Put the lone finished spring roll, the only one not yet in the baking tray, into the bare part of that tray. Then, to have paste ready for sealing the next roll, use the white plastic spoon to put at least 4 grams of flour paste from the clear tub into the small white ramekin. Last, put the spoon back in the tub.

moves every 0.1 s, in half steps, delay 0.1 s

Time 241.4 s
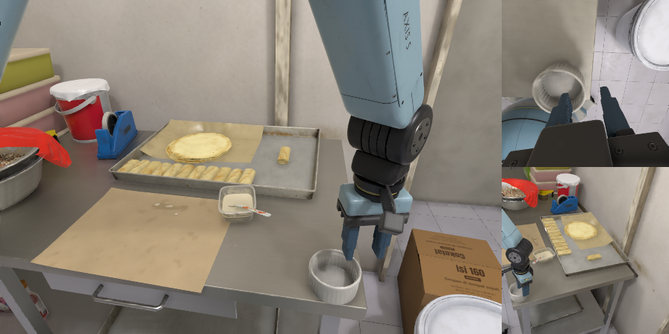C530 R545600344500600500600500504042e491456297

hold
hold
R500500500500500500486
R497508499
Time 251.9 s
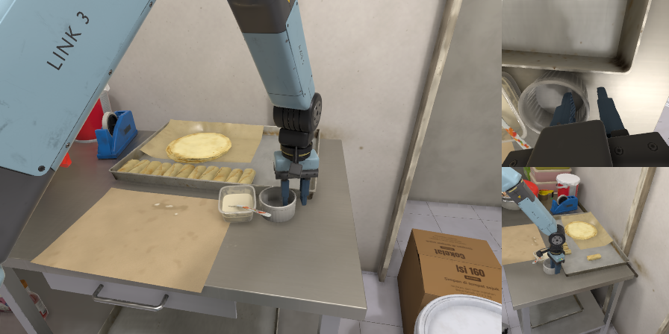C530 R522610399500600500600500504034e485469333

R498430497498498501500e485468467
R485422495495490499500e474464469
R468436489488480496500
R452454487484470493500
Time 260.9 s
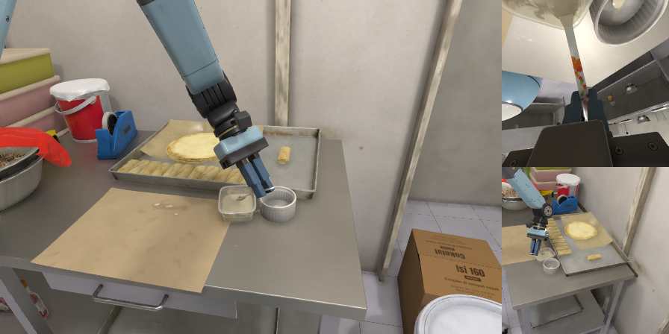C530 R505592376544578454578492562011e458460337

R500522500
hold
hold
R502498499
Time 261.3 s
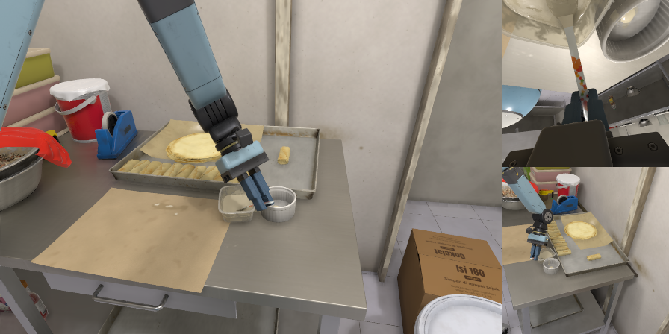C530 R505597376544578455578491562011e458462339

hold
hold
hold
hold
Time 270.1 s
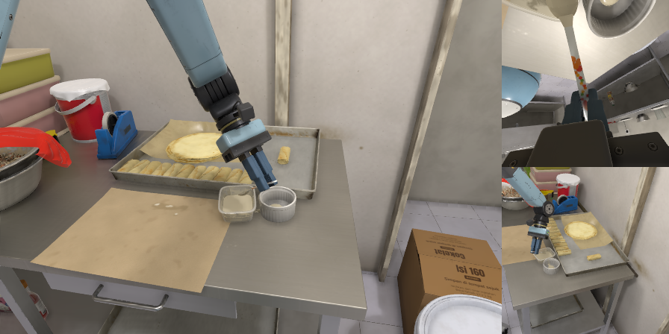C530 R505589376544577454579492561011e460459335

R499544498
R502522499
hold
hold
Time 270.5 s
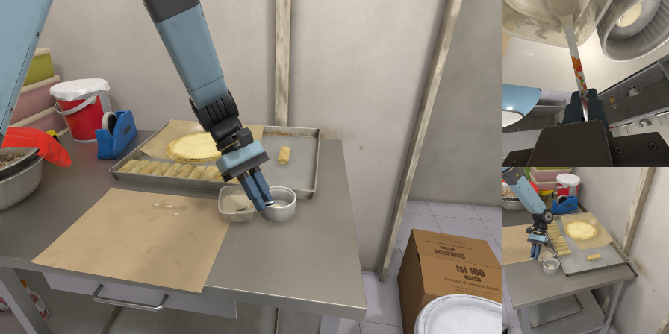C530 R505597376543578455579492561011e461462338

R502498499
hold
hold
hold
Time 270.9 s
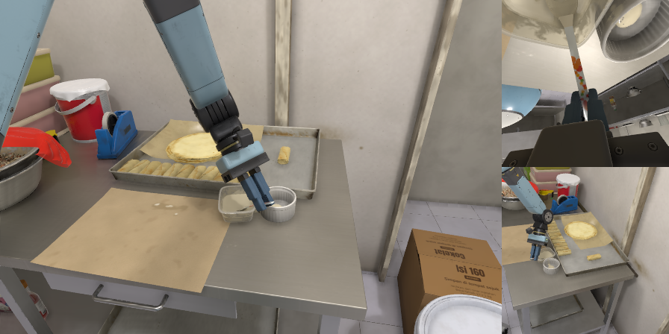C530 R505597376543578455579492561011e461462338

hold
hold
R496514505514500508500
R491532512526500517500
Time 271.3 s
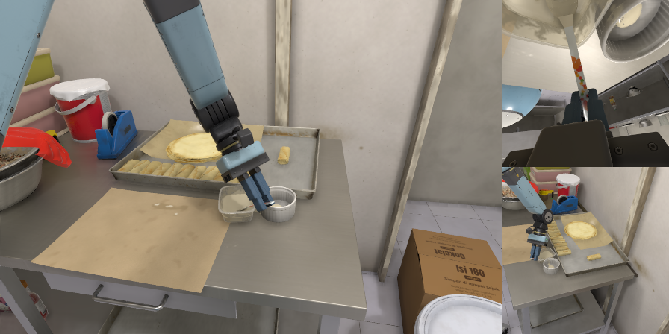C530 R505597376543579456579492561011e462461337

R489538516532500523500
R486532520532500523500
R493508511534500522500
R498484504534500522500e529468429
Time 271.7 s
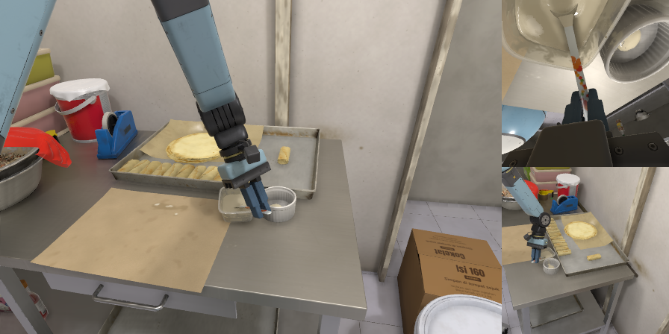C530 R503604379532591472580491559011e466460333

R503476493535500523500
R509484492532500523500
R518492491525500518500
R532498490517500513500
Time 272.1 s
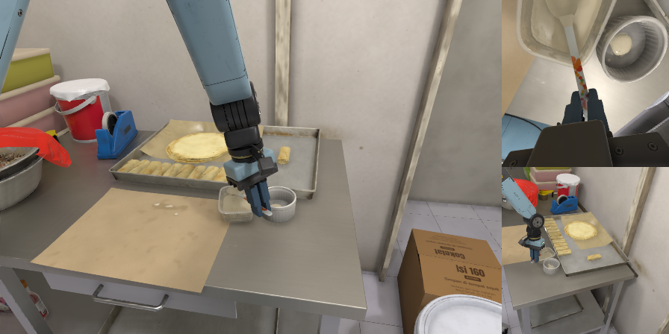C530 R503602379515599497582489557011e474454316

R557500487
R577500481504500502500
R586500481
R585496479
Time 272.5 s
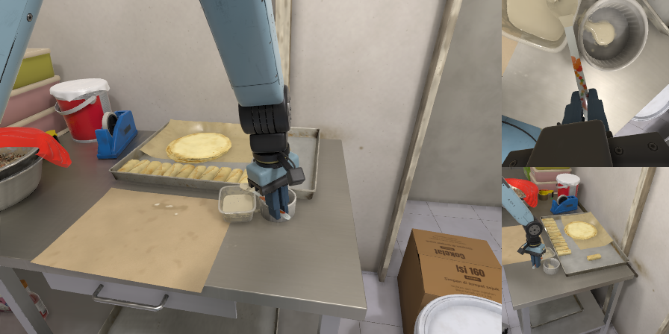C530 R516602376511599503582490556011e483456311

R573490482494500494500
R553482487487500489500
R527474498478500483500
R507468500470500478500
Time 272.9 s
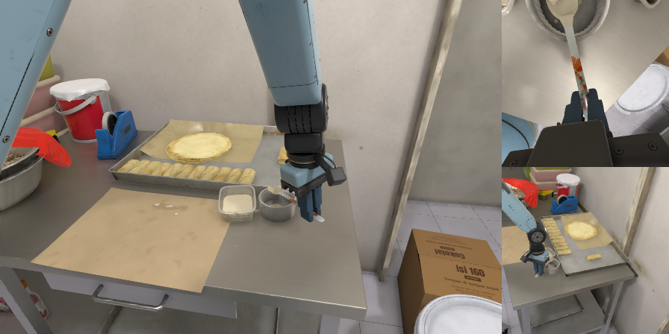C530 R530600373515599497582490557011e484457313

R495468508467500476500e458502554
R493472509465500477500e466510556
R493474511465500477500
R489474513466500478500
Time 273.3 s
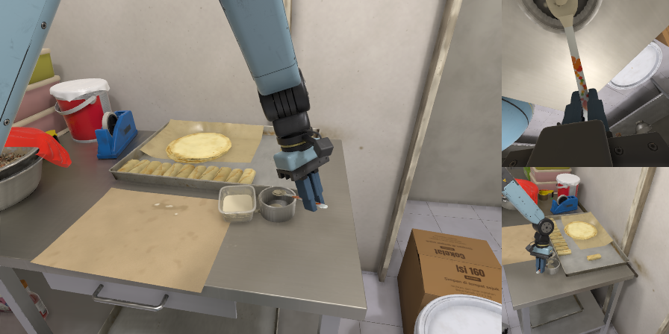C530 R529594374531592474580490560011e476459324

R489474516468500477500
R489474516467500476500
R486474520468500477500
R488476519469500479500
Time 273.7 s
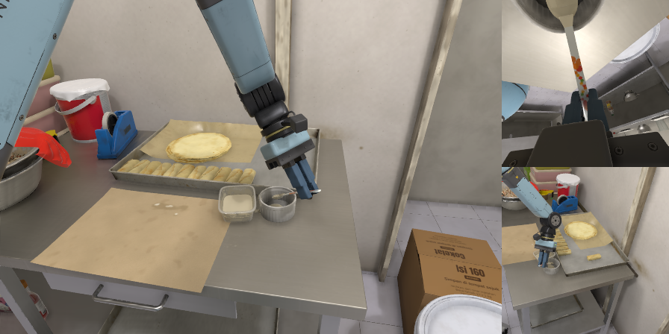C530 R527589377545577454578491562011e470463336

R491482512477500486500
R496488505
R501480497503500501500
R496472493510500505500
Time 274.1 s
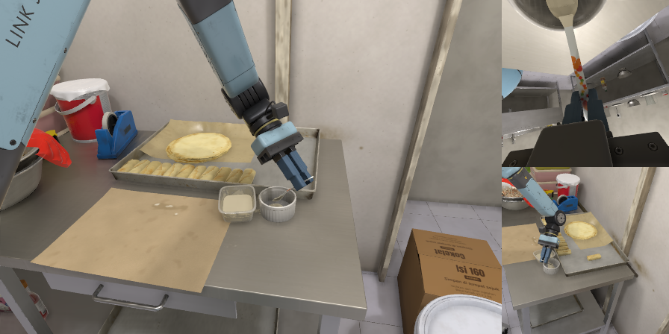C530 R525586380551567445578493563011e467465340

R463472489512500509500
R428480485513500511500
R406498487512500509500e472466465
R410520486510502508500
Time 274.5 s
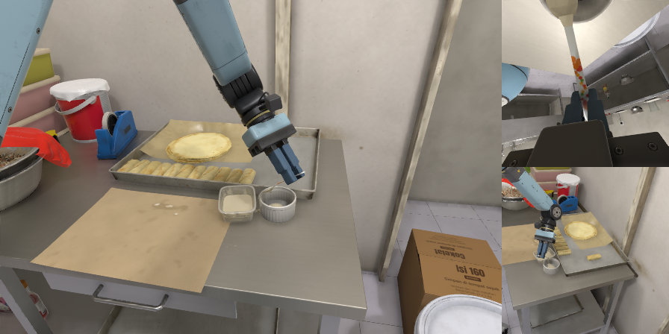C530 R515581377547574452578491562011e462458331

R440548494506502506500
R475564497505500504500
R495562499
R499544498
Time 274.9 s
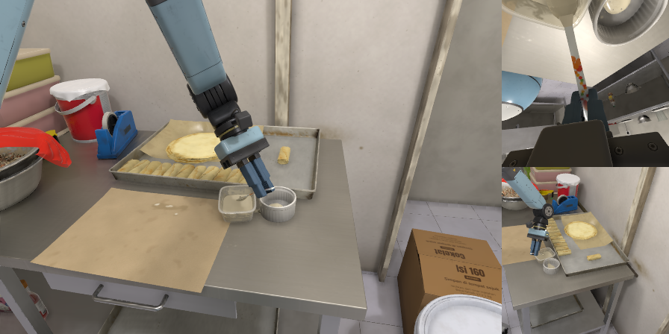C530 R505592376544578455578492562011e462460336

R500524500
hold
hold
hold
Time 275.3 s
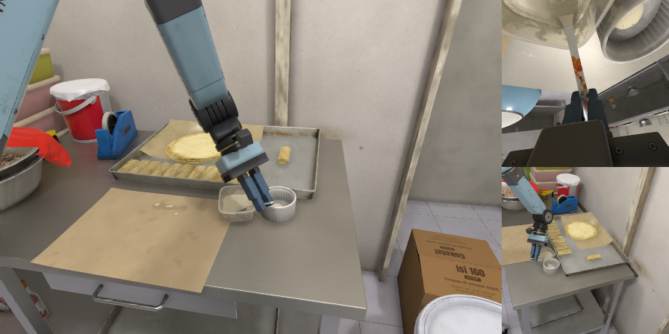C530 R505597376544578455578491562011e463462338

hold
hold
hold
hold
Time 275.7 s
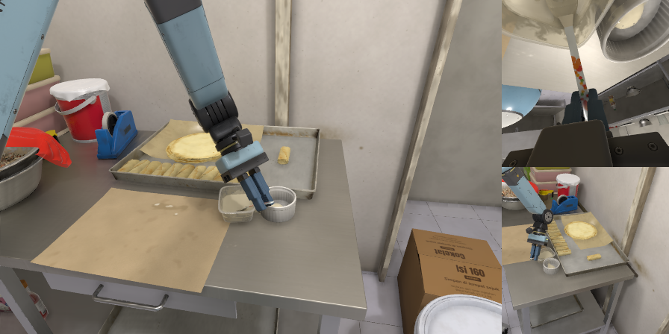C530 R505597376544578455578491562011e463462338

R500502500504500502500
R498506504509500507500
R495514510515500510500
R490522515520500514500
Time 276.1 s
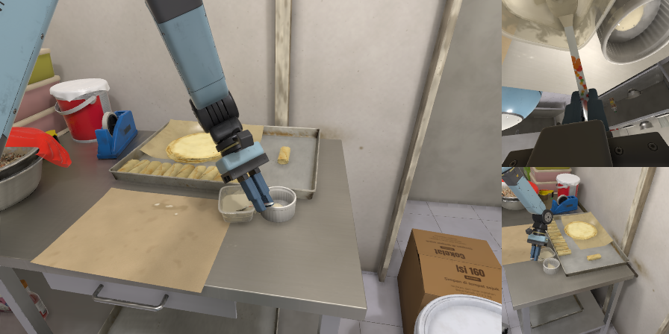C530 R504598377542581458579491561011e464461336

R487528517524500516500
R489528516524500516500
R493520511519500512500
R495512508512500509500
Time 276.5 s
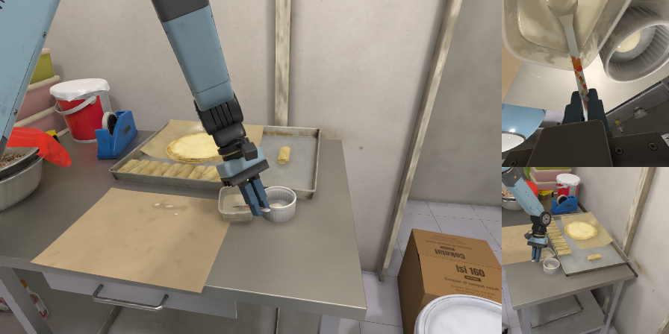C530 R502604380533590471580490560011e467461333

hold
hold
hold
hold
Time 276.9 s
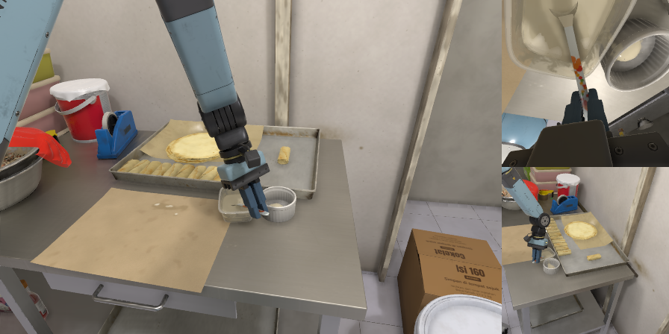C530 R501605381530592475580490559011e468461333

hold
R500498500500500500519
hold
hold
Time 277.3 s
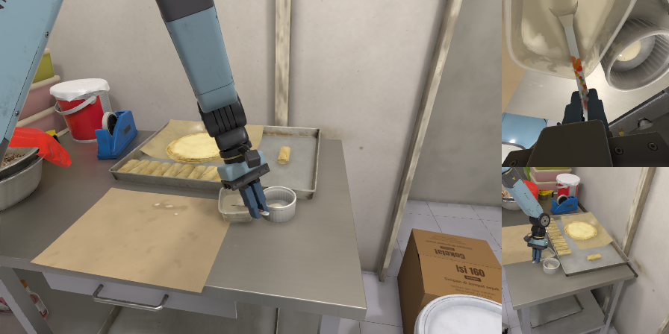C530 R501605381530592475580490559011e468461333

hold
hold
hold
hold
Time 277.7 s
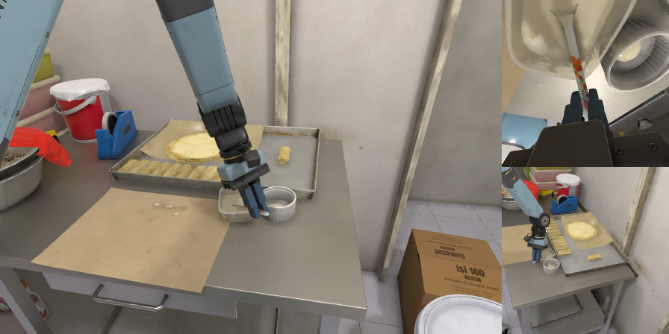C530 R501605381530592475580490559021e468461333

hold
R499492498
R498480501
R498458504e496482474
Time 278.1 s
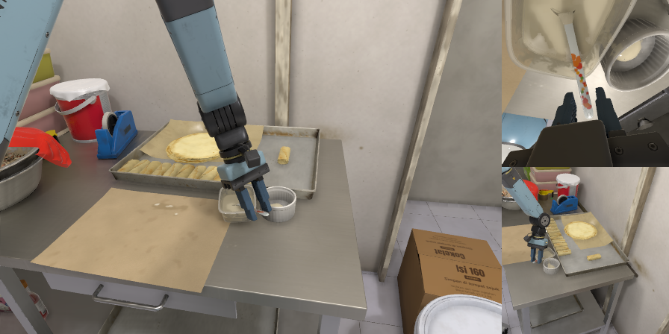C530 R501605381530592475580490559030e467460332

R498434508503504501500
R504430514507510503500
R518450522512520509500
R532478525516528511500
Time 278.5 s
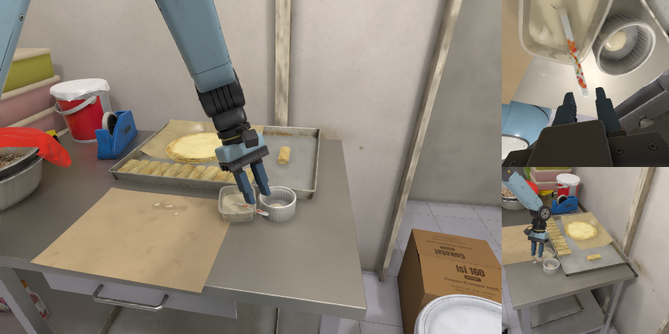C530 R501593383527593477583489555030e467455324

R537496527519532512500
R538504528519532512500
R541506525520532514500
R539508526520532514500
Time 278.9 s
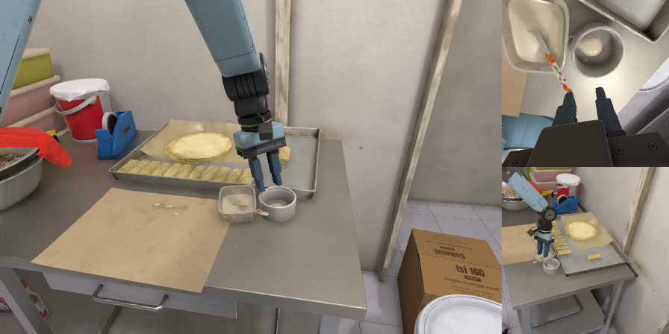C530 R509592389514598484594492533030e474458323

R542508526519532512500
R541512529519530512500
R543524528518526510500
R538532524512520509500
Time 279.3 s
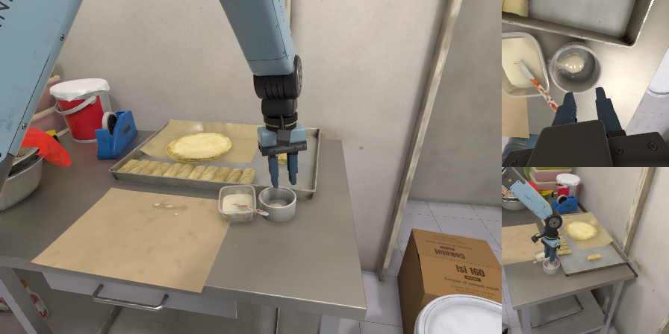C530 R518595395503600496599498511030e483462323

R526532517e538528510
R517522509503502501500
hold
hold
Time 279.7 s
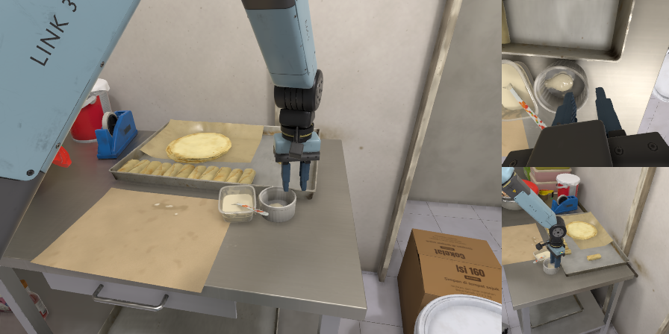C530 R523601398500600500600500504030e489466325

R500498500
hold
R500500500500500500497
R499506498500500500497
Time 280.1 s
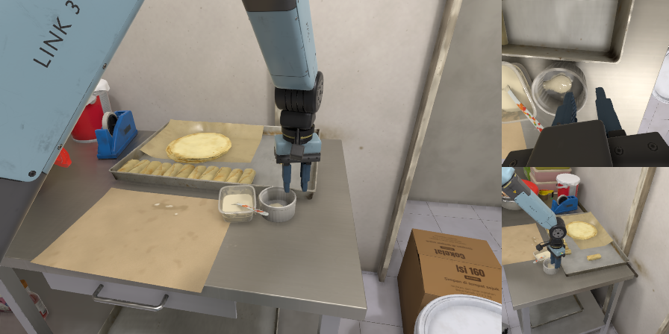C530 R523601398500600500600500504030e489466325

R501518497
R502534499
R502544499
R500540500
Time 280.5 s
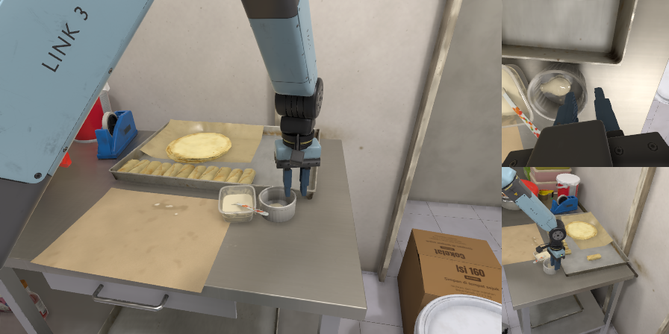C530 R523607398500600500600500504027e491470328

R499528498
R500514500
hold
hold
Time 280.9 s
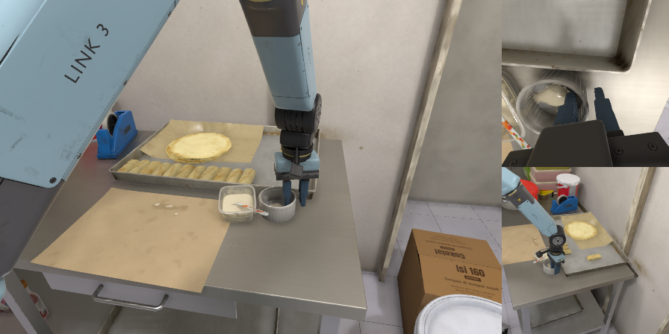C530 R523612398500600500600500504027e492472330

hold
hold
hold
R501498497500500500473
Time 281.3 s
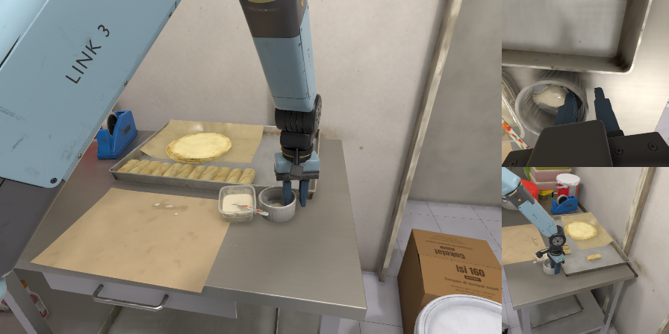C530 R523612398500600500600500504027e492472329

hold
hold
R500496500
hold
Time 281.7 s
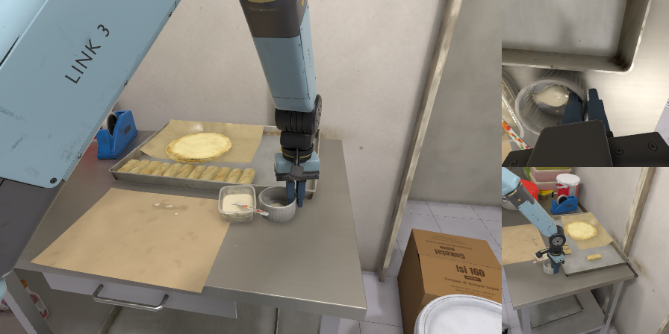C530 R523612398500600500600500504009e492471329

hold
hold
hold
R502498499
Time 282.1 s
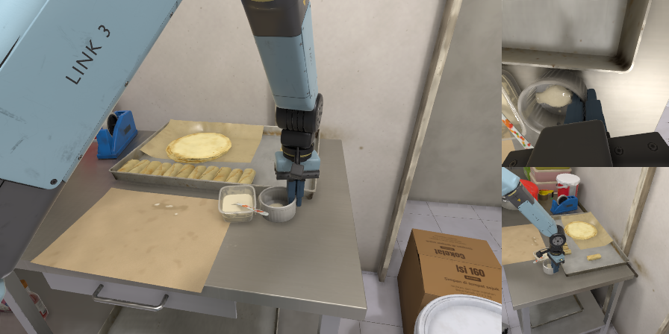C530 R523612398499600500600501504007e492472329

R502486499
R508476490
R520468467
R535470442
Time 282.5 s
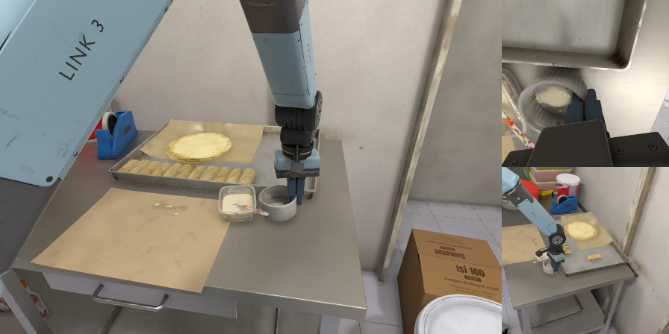C530 R524609397500600500600500504007e491469326

R543480425
R550492416
R549498410e524488443
R541496405
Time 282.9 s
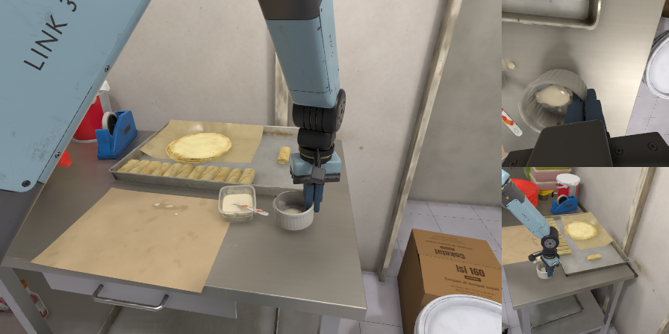C530 R533606381500600500600500504007e494465315

R534494402
R527496402
R522498400
R517502408
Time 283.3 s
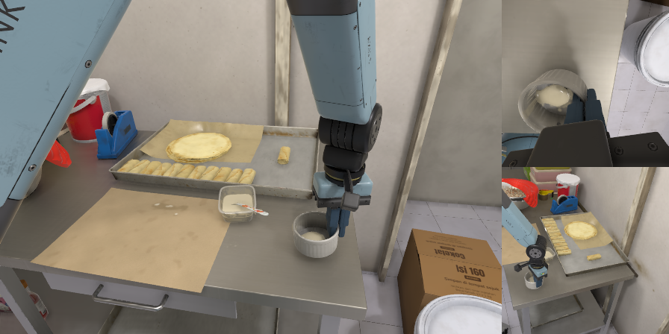C530 R540606360500600500600500504007e496461303

R515512423
R510520447
R503524475
R501518495
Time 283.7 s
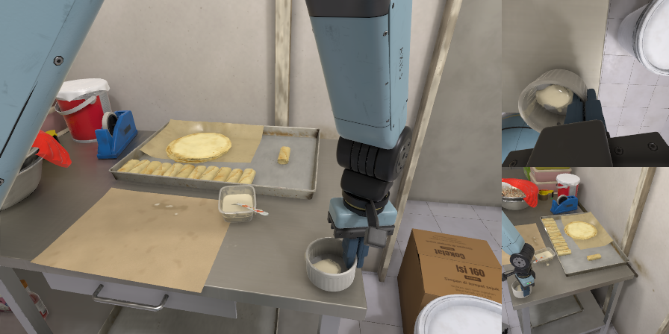C530 R543610346500600500600500504007e498461299

R500508500
hold
hold
hold
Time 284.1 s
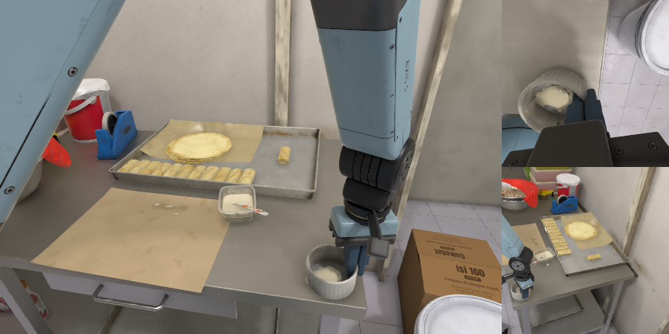C530 R543611346499600500600501504007e499462299

hold
hold
R500502500501500497529
hold
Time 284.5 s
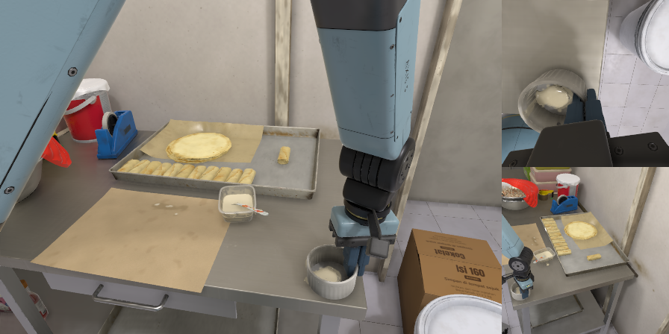C530 R543611346499600500600501504007e499462299

hold
hold
hold
hold
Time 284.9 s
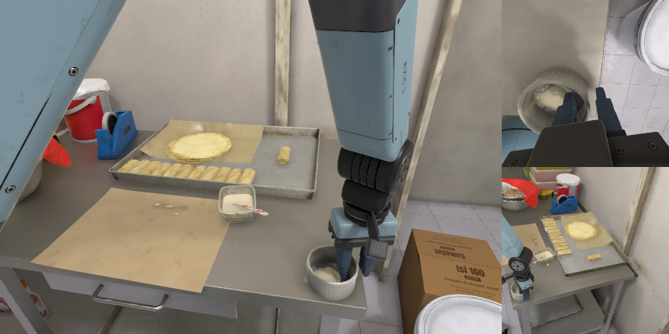C530 R543612346500600500600500504036e499462299

R500496500
R500488500
R500476500
R502456499
